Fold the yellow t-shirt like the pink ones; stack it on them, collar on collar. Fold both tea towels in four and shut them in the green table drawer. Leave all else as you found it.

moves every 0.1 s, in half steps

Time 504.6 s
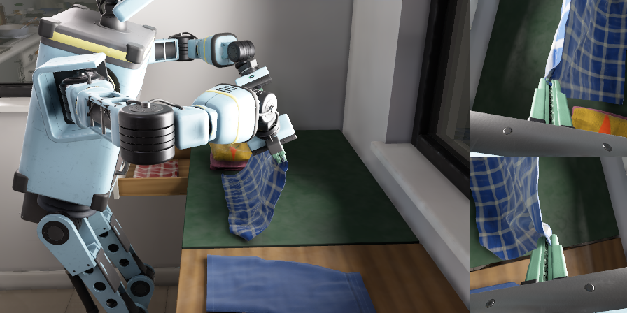C522 R533627554533580550591459505002e463578467 L527627655538580453409540495003e450589735

R545524502496502490500 L547524504506498491500
R530514501 L528514502504498493500
L508504500
hold
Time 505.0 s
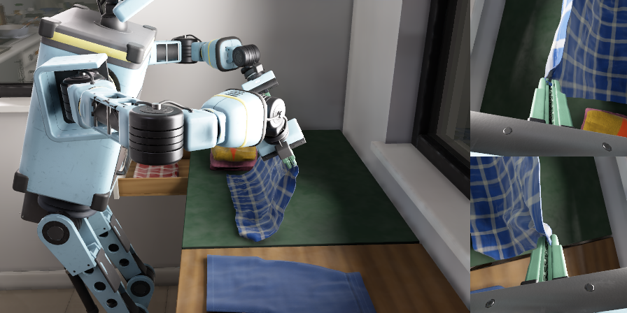C522 R538629555536579549590456505002e467579469 L532630656541579455410544495003e453591733

hold
hold
hold
hold
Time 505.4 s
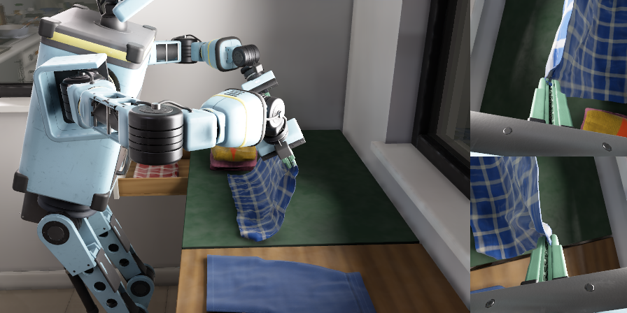C522 R538629555536579549590456505002e467579469 L532630656541579455410544495003e453591733

hold
hold
hold
hold
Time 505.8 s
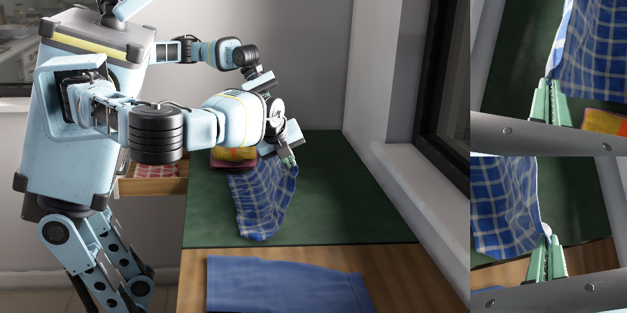C522 R538629555536579549590456505002e467579469 L532630656541579455410544495003e453591733

hold
hold
hold
hold
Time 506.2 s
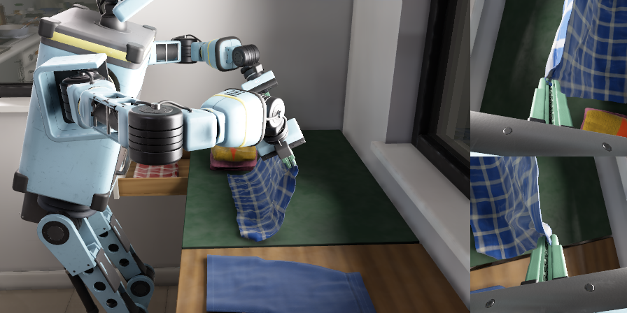C522 R538629555536579549590456505002e467579469 L532630656541579455410544495003e453591733

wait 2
R504500501 L504500501
R523500505499502496500 L524500504503498497500
R544502506496504493500 L544500506504498493500
R554502508494504492500e529494525 L554500508504498493500
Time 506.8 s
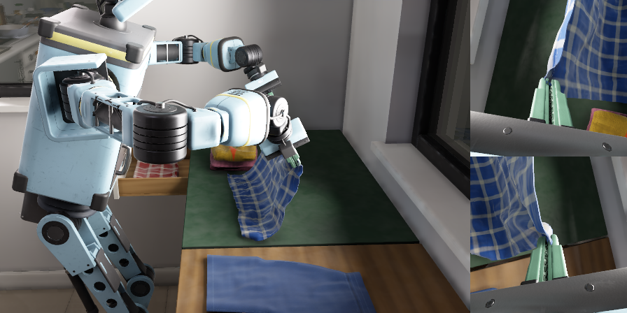C522 R542629555538579548589454504002e470579472 L537630657543579457411546495003e455592732

R557502508496502490500e529494525 L557502508504498493500
R555502506496502490500e529498525 L555502506506496491500
R552508503496504490500e527504524 L552508506506496491500
R555504503497504489500e524502524 L555502506505496489500
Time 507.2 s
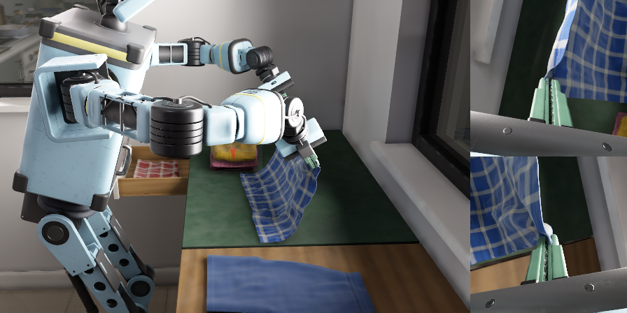C522 R554630557544578544586449505002e476579477 L549631658549578461414551495003e461593728

R555508503496504490500 L554508505505498489500
R552516503496502490500 L554514505505498489500e524502478
R551520502497502489500 L551522505504496490500
R548526499497504489500 L548524505504496490500
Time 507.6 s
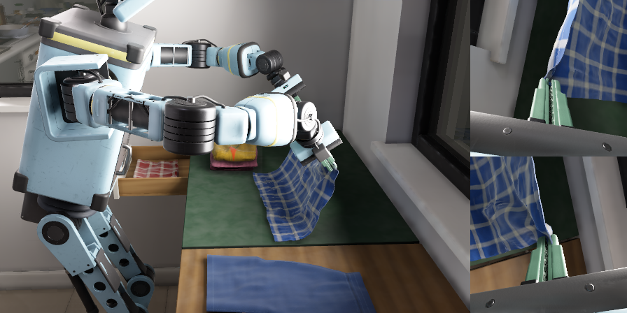C522 R566633558551576541582442505002e481580483 L561634659556575464419558496003e467594723

R545530499497504489500 L544530504506496491500
R544530501497504489500 L544530504505496489500
R541530501496504490500 L540530502504496490500
R524518501 L524518501503498494500
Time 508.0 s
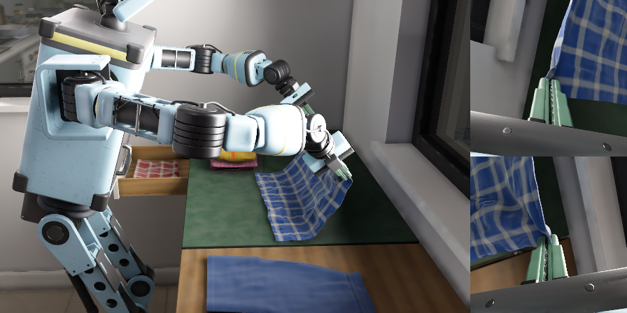C522 R575640558557573538577437504002e485584488 L570641660561572468423563496003e470598718

R508506500 L510504501
R500498500500500497500
hold
R499500499500500500500
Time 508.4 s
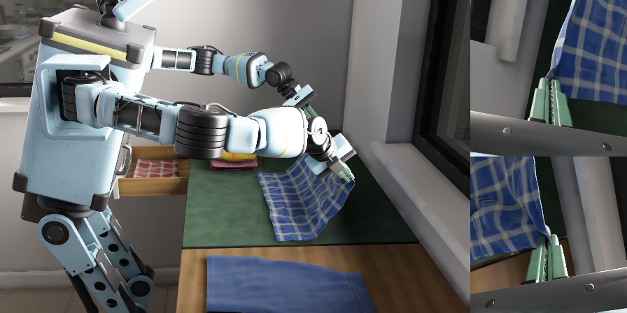C522 R576640558559572537576435504002e485585489 L571641660562572469424564496003e471598717

L500500500
hold
hold
hold
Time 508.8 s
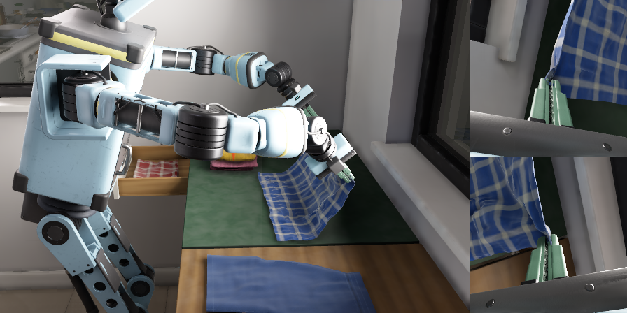C522 R576640558558572537577436504002e485585489 L571641660562572469424564496003e471598717

hold
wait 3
R521516498499502499500 L518516501501498499500
R541534498497504497500 L537534502503496497500
R544550498496504496500 L538550501506496497500
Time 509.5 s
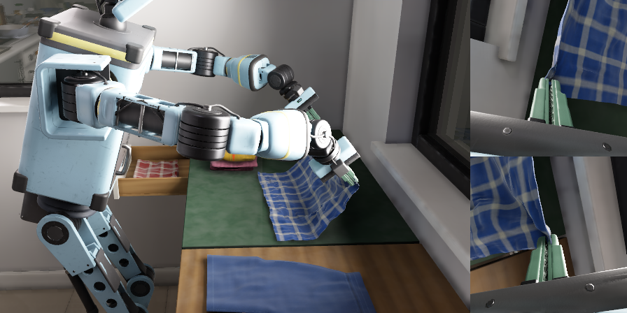C522 R580644558559572536576435504002e487587492 L574645660563572470424565496003e473600715

R535554498494504494500e517522534 L528554500507496496500
R516558498493506496500 L510558498506494497500
R496556499493506499500 L494558500507494501500
R476546496492506506500 L475546500507494507500
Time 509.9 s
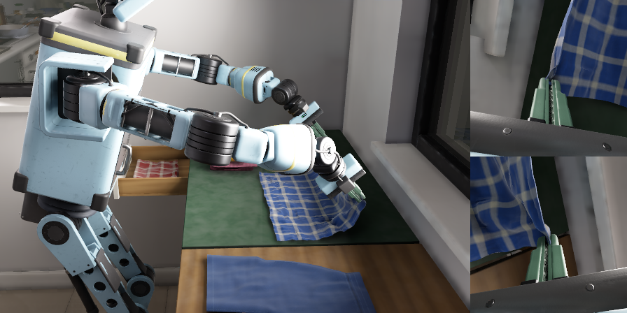C522 R584656558562572530575434504002e490592498 L577657660565572476425566496003e475605710

R462526496492506511500 L458526498507492513500
R448504497492506514500 L443506498506494514500e488486521
R439492497493504516500 L435494498504496515500
R436488497495504517500 L434490500504496515500
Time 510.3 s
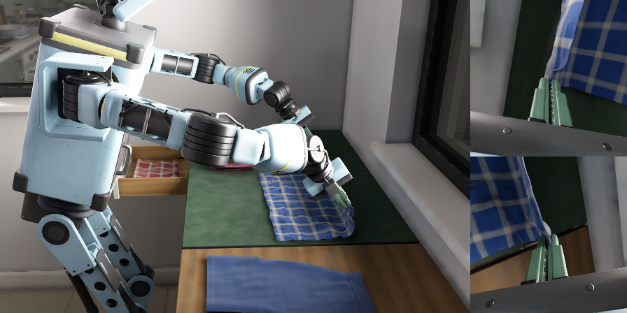C522 R574658557556579524581441504002e488590494 L566659659559579482419559496003e472603714

R433496497495504517500 L432496495505496518500
R436498497495502514500e490480479 L433498494505498518500
R436498497495502514500 L433500497504498515500
R436502497493502516500 L433502497506498514500
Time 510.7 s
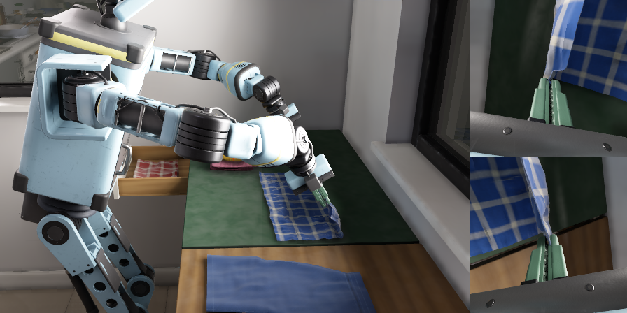C522 R560658556548586519587451505002e486587489 L552659658549586486413549495003e469601719

R436504497495502514500 L433504497504498513500
R439514497495502511500 L436514497503498511500
R443526495494502509500 L441528498504498510500
R448536497496502507500 L448538497503498508500
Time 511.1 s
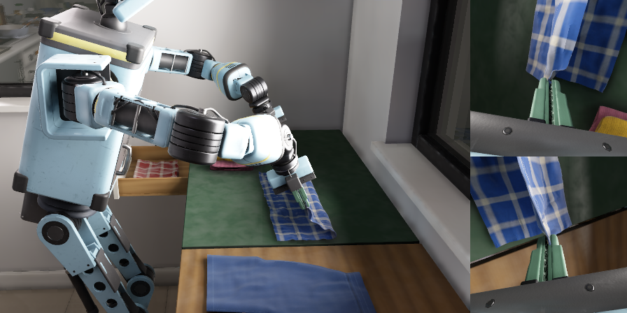C522 R547660555541590514591458505002e483587486 L538661658542590490409542495003e465602722

R456540496497502506500 L455540498503498506500e489508506
R475526498 L473526499501500504500
R492508500499500501500 L492508500
hold
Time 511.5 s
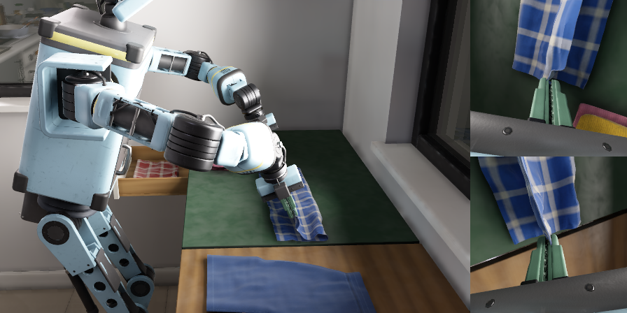C522 R541666555539591513592460505002e482589485 L532667658539591491408539495003e463603723

hold
hold
hold
hold
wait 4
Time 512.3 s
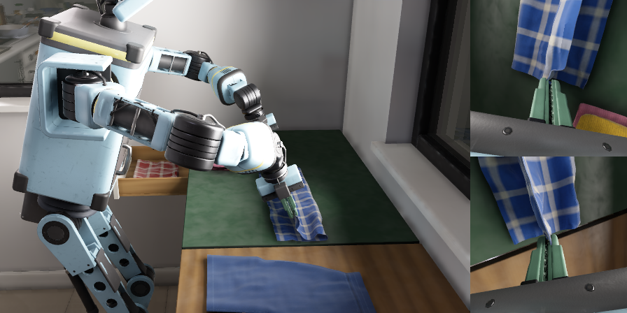C522 R541666555539591513592461505002e482589485 L532667658539592491408539495003e463603723

R490516499 L489516500501498499500
R482534499499502499500 L479534499503498497500
R479544499497502497500e500518503 L476544499
R484542499497500497500 L482542499503498497500
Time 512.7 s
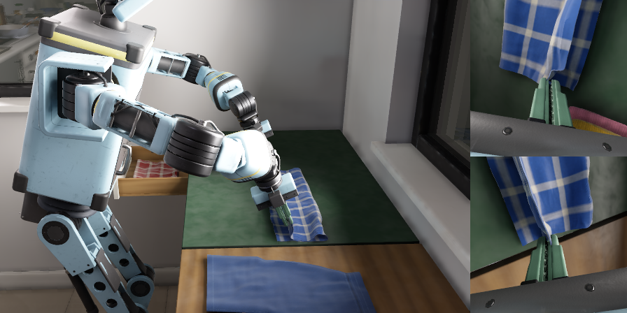C522 R538673554540591511591459505002e482592485 L528674658541591493409540495003e462606723

R490544499497500497500 L486544500504498496500
R493544499497502497500 L490544499
R496528501 L494528500501500499500
hold
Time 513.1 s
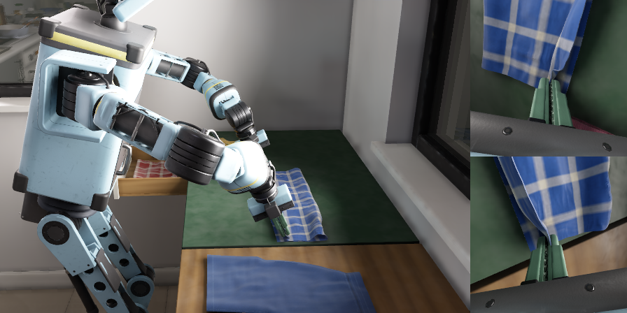C522 R536680555542590510591458505002e482596487 L526681657542590495409542495003e461610722

hold
hold
hold
R501500499500500500518 L503500500500500500518
hold
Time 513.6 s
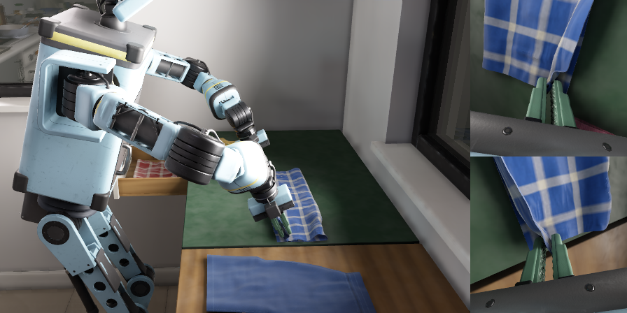C522 R536680554542590510591458505017e482596487 L526681658542590495409542495015e461610722

hold
hold
hold
hold
R479476499497498503500 L479476493500498503500
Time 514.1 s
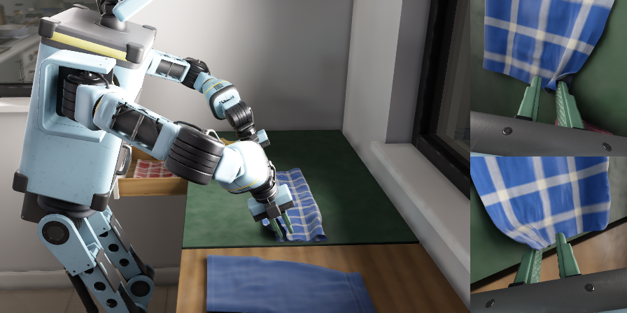C522 R536680554541591509591458505020e482596487 L526681657542591495409542495021e461610722

R462450496496494507504 L459450488499494507503
R466434498496490510500 L457434481493488510500
R476436499495484514503e498452490 L463438475489482514503
R487440502493480516500e503452497 L477442469489476514500
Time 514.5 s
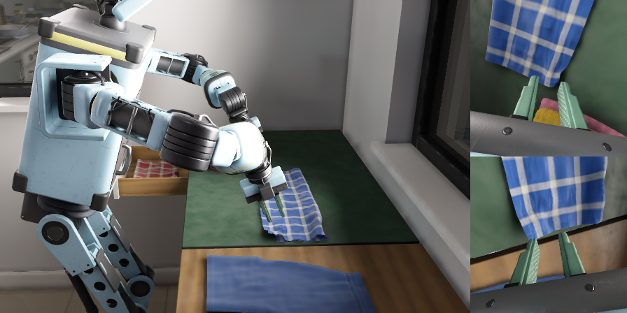C522 R529666554533594509593466515027e481588483 L517667653536593494408534483027e461606724

R496448501493478513500e504460501 L490450465487472513500
R503458503493476510500 L497460463489470511500
R509466503492474509503 L501466465492470509504
R517470505493474507500 L504470465492468509500e532494470
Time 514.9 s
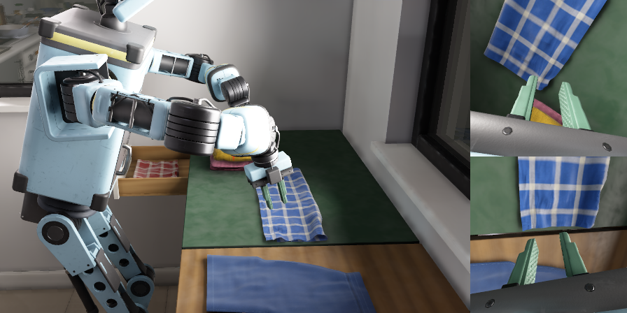C522 R530657554524597509591474534030e482581484 L517658645530595494412525460031e466605719

R521474507493474507500 L505474463492468509500
R524478507493474507500 L507476462492468509500
R527480507493476507504 L507480462492468509504
R530480507494476509500 L509480462490468507500
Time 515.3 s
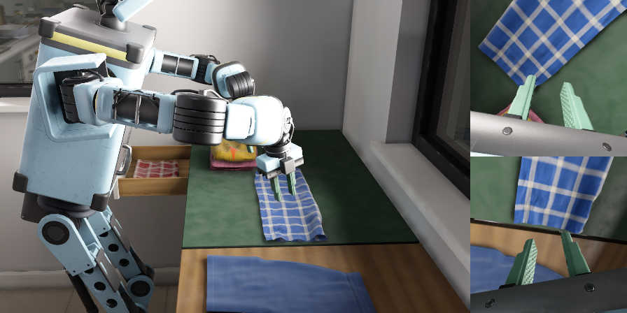C522 R536652556517598507584481551034e485578488 L518653637525597495423516438035e473605712

R530482507493474507500 L509482462490470507500
R530484507493474507500 L508486463492470509500
R528486505493474507500 L508486463492468509500
R528486505494474506500 L509488465493468507500
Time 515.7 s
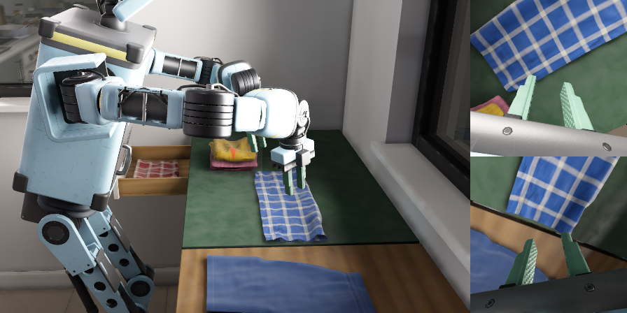C522 R542649557510599505573489567034e489577494 L520650629520598494439507421035e478606704

R526486505494472503500 L509488467496468504500
R524488504496472501500e512490522 L509490467497466503500
R525488502496472501500 L511490469497466503500
R527488504496472501500 L511490469497466506500
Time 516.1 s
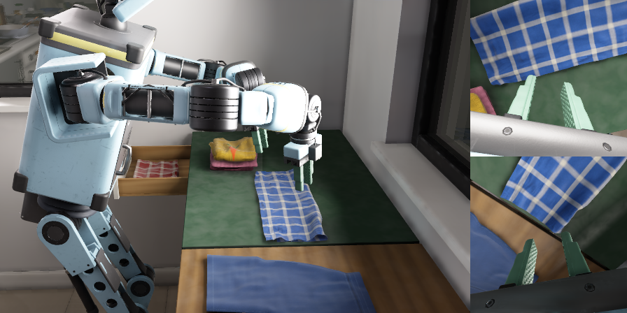C522 R548646558508600503558493581034e492576499 L522648622518598496461504408035e483607696

R526490505496470501500 L511490469497466506500
R527492504496470501500 L512494470499468504500
R527492504496472501500 L512496470499468504500e514494463
R527494504496472501500 L512496470497466503500
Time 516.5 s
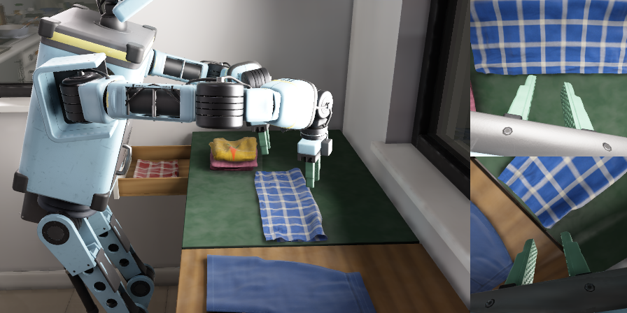C522 R553644559506600501539496592034e494576505 L525646615515599499485501401035e486607687

R525494502496474501500 L512496473497468503500
R516498501497484500500 L507500484497480503500
L503500494
R500500500
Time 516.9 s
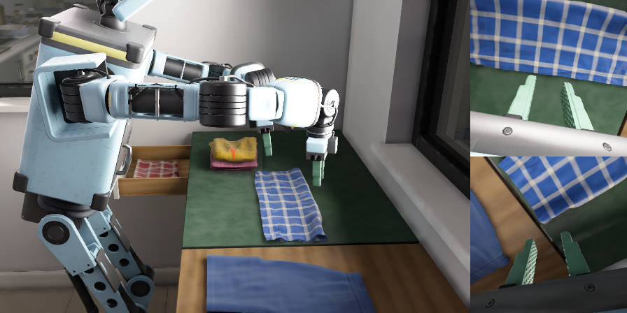C522 R556644559505600500529498596034e495576508 L526646612514599499497500400035e487607682

R500500500500500500500
hold
hold
hold
L500500497 B500500502
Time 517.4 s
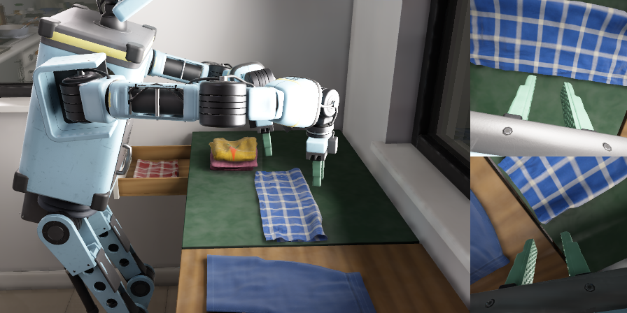C522 R556644559505600500529498596034e495576509 L526646612514599499497500400035e487607682

L501500490500502500500 B500500505
L504500484500504500500 B499501508
L505500480500506500500 B499501511
L504498476500506500500 B499501513
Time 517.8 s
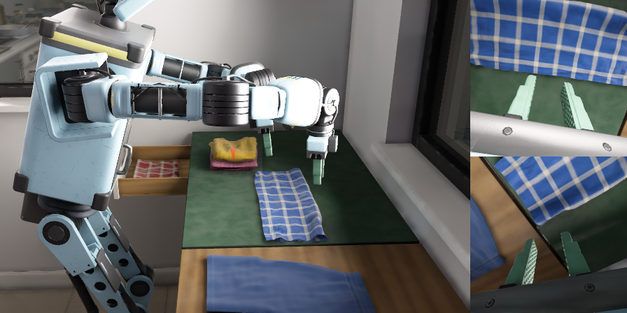C522 R557644563505600500527498596034e497576511 L526646612514599499496500400035e486606682

L505498472500506500500 B499501516
L507500467500508500500 B499501518
L505500463500508500500 B498501520
L505500460500508500500 B498501522
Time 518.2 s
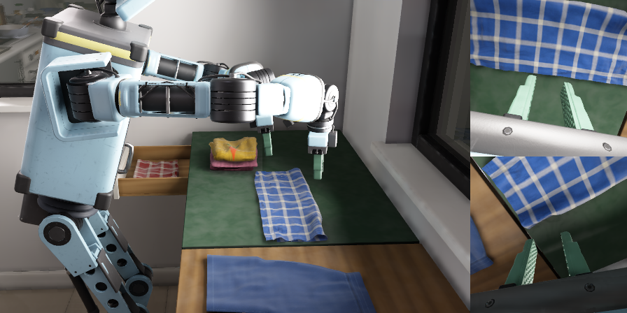C522 R558644571505600501522498598034e501576516 L526646612514599499496500400035e483606680

L506500459500508500500 B498501523
L508500460500508500500 B499502522
L508500460500510500500 B499502522
L507500462500510500500 B498501522
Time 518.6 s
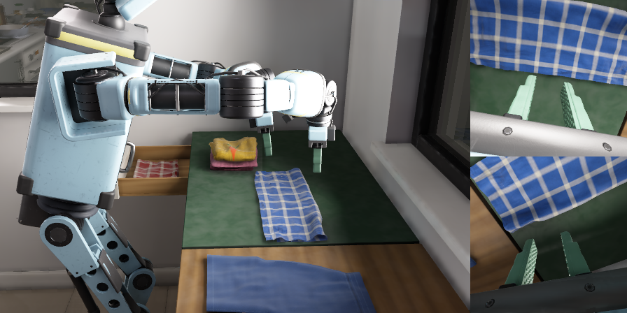C522 R559644582505600501515498599034e506576524 L526646612513599500496500400035e479605678

L507500462500508500500 B498501521
L505500463500506497500 B499501519
L505500469499506499500 B499501517
L507500476500506500500 B499501515
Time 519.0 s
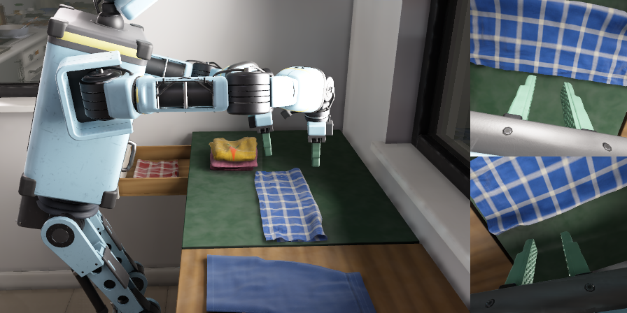C522 R559644592505600501509498600034e509576530 L526646612514599499497500400035e475604676

L504500479500506500500 B499501513
L503500483 B499501510
L503500489500502500500 B499500506
Le504492499
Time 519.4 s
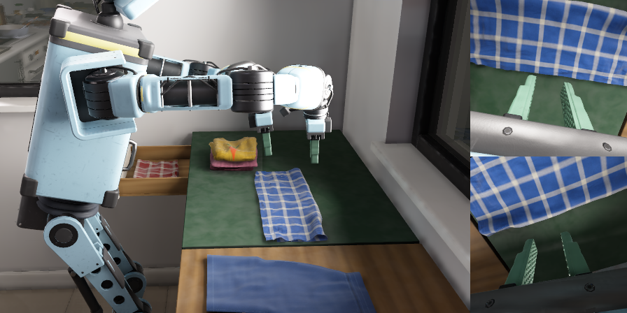C522 R558644597505600501506498600034e511576534 L526646613514599499497500400035e473603674

hold
hold
R500498500
hold
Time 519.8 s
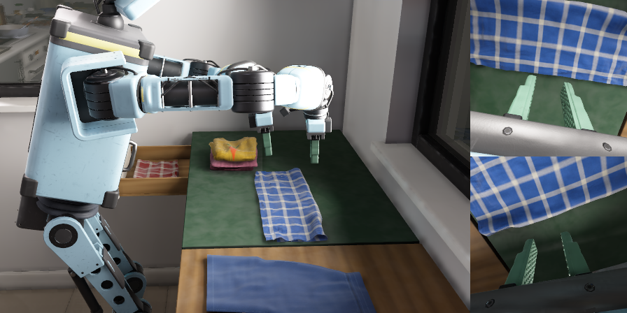C522 R558644597505600502506498600034e511577533 L526646613514599499497500400035e473602675

hold
R499532521499496504500 L507528487500496503500
R498564542499490510500 L515558476499492504500
R498582548499486513500 L517576471500492506500
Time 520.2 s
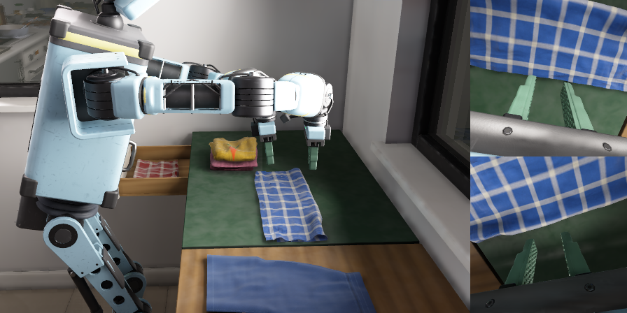C522 R558653602500600501502499600034e512581539 L528654609511599500500500400035e473605671

R501580540499488513500 L515576479501492504500
R496584530499490510500 L511580483500492503500
R495588520499492507500e488552555 L510584490499494501500
R499588513e485550547 L510588496499496501500
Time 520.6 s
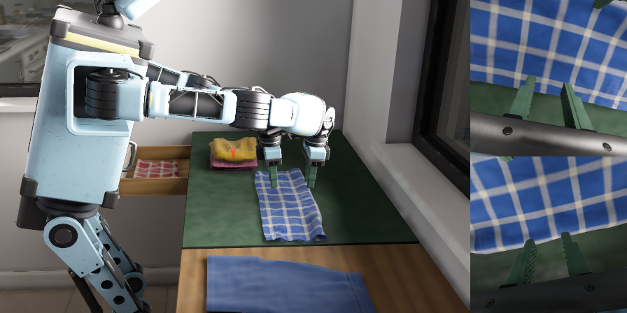C522 R557671608493600499495500600034e510593553 L530672606509600500505500400035e471611661

R502584507e484550540 L508586497
R500562503 L504560499
R500534500 L501532499
R500518500 L500518500
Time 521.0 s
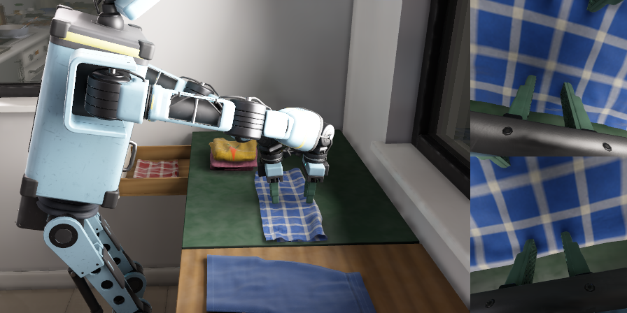C522 R558682609493600500495500600034e507601560 L531683606509600500506500400035e469615656

R500516500 L500518500
R500512500
hold
hold
hold
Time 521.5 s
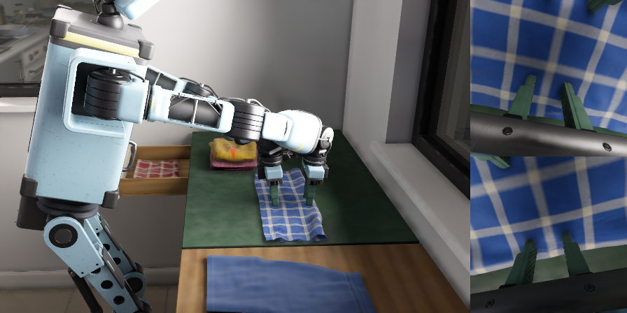C522 R557684609493600500495500600034e507603561 L531685606509600500506500400035e468616655

R500504500 L500504500
R500506500
L500504500
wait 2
R500506500500500500490 L500504500500500500490
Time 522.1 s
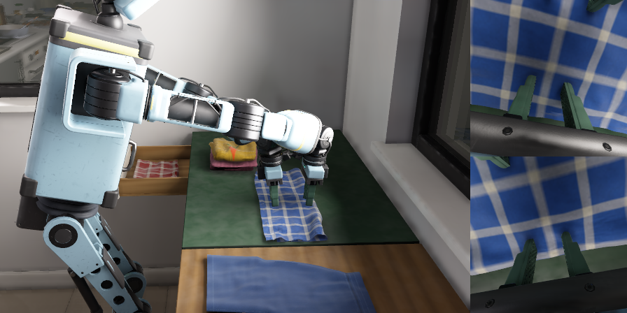C522 R557684609493600499495500600034e507603561 L531685606509600500506500400034e468616655

R500506500500500500490 L500504500500500500490
R500506500500500500490 L501504501500500500490
hold
R501506499501500501497
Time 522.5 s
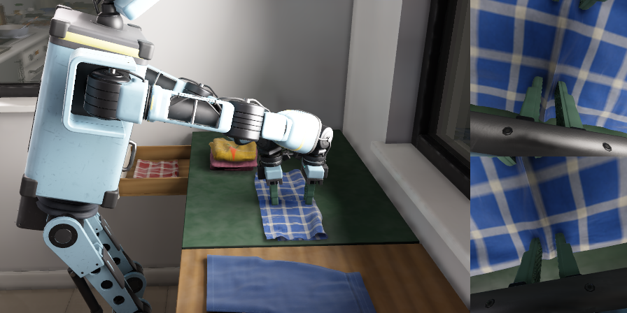C522 R557684609494600500494500600017e507603561 L531685606509600500505500400018e468616655

hold
R500506497499500501500
hold
hold
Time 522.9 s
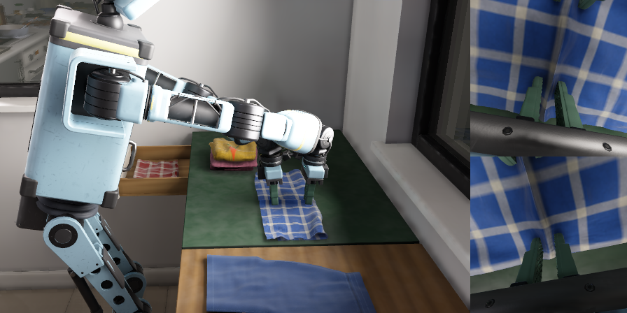C522 R558684609493600499494500600017e506603561 L531685606509600500505500400018e468616655

R501506499500500500491 L501504501500500500491
R501506499500500500491 L500504500500500500491
L500504500501500501492
hold
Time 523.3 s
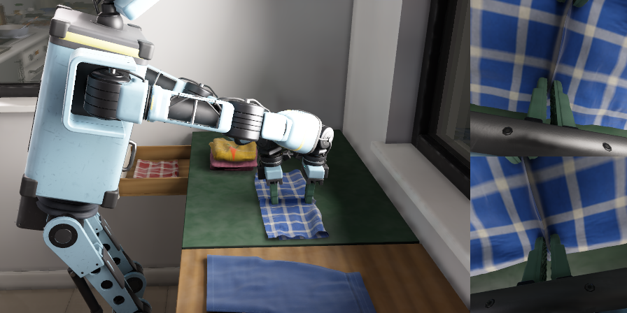C522 R558684609493600500494500600007e506603561 L531685606509600501505500400007e468616655

L500504503500500500500
hold
hold
hold
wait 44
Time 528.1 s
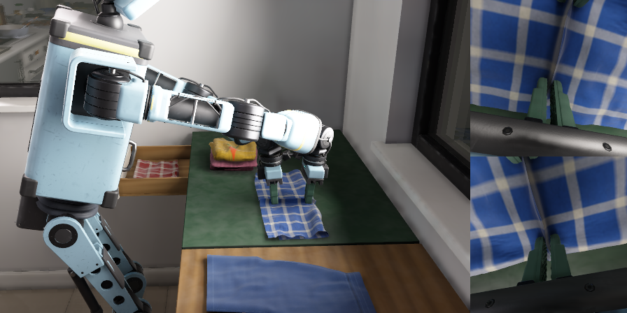C522 R558684609493600500494500600007e506603561 L531685606509600500505500400007e468616655

R500484497500498500500 L500480500501498501500
R500460497499496501500 L500458500501496501500
R501444499500496503495 L500444500500494500500e513474518
R497444503501494501500 L499444501499494501500
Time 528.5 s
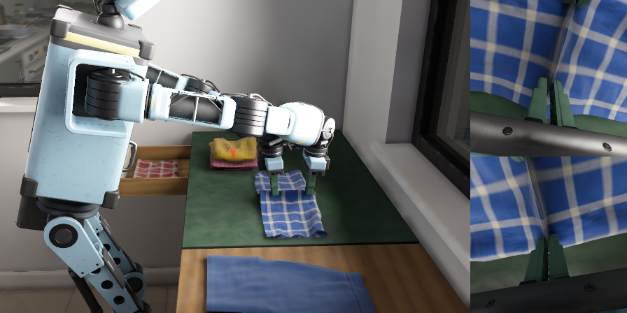C522 R558675609492600499492500600002e508599558 L531676606509600501509500400007e470613658

R497444500 L499444501
R500444500501500501500e508462483 L500446500501500501500
R501446499 L499446499504502501500
R500446500501502501500 L499446499
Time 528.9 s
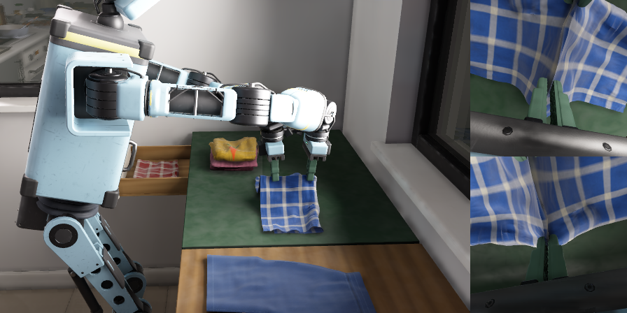C522 R558663609492600500491499600002e510591554 L531664606508600502509501400007e472608660

R497446500503502503500 L497444500503502500500
R499446499 L499446501
R499446499503500500500 L499446501503502500500
R499444499503502500500 L496446501503502500500
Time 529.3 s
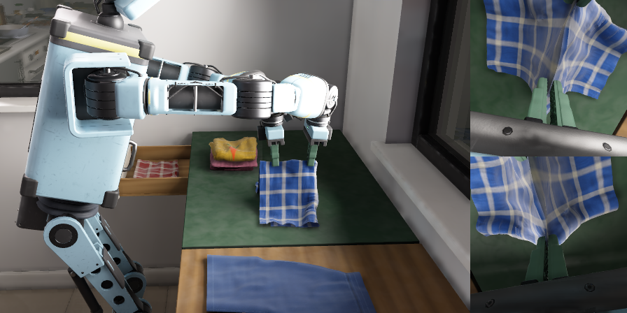C522 R557651608492600502492497600002e511585550 L530652606509600504507503400007e474603661

R497446497504506501500e503468480 L496446501506506500500
R496446499507508501500e501468476 L494446503506508500500
R493446496507510501500e501470470 L492446503508508500500
R490446496507508501500 L490446504508508500500e506462503
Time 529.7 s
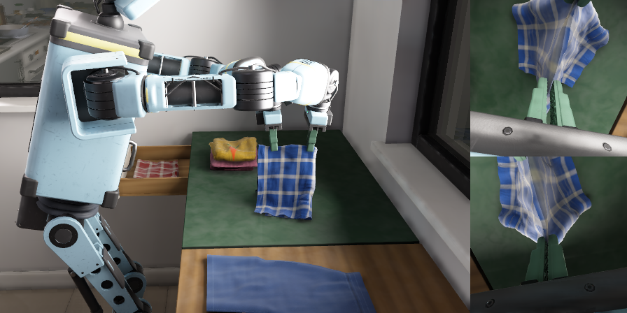C522 R556639608491599507498493600002e512579545 L529640607509599508502508400007e475597661

R489448495509508503500 L487448504508510500500e507458507
R487446496510510501500 L487446507508510500500e506450511
R483454497510514501500 L483454509510514501500e504450513
R483454500511518500500 L483456512511518500500e502450516
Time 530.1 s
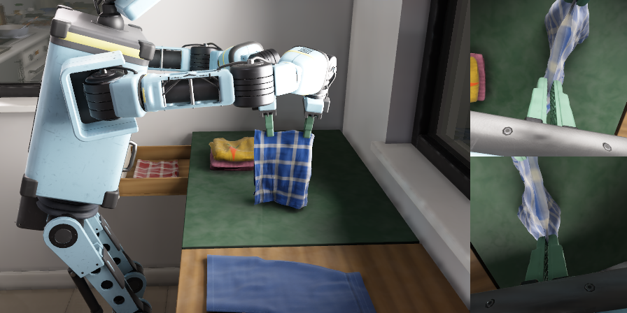C522 R553628607492598516507485599002e511573537 L526629608511598514493515401007e476587663

R480462503513520498500 L480464514511520497500e500452523
R477470503511522497500 L479468519511522497500e499452527
R475472503511524497500 L478470523513522498500e496452530
R472472503513524498500 L475472526513522498495e493452530
